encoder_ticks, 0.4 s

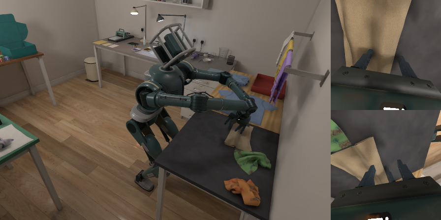R joints 107 5 -116 59 -41 82 136, 502 12 868, -29 22 -93, -95 1 30, 62. L joints 87 30 -92 78 99 -79 -44, 527 113 781, -7 -21 -98, -100 1 7, 73. Torso joints 250. Base. Camera 576 -1010 1592, -39 73 -57, 86 50 6
3268,2107,729,2722,1581,2981,3599,62,3034,2389,997,2936,3179,1144,1553,73,250,0,0,2048

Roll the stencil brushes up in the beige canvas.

3268,2107,729,2722,1581,2981,3599,62,3031,2395,998,2948,3175,1152,1557,64,250,0,0,2048
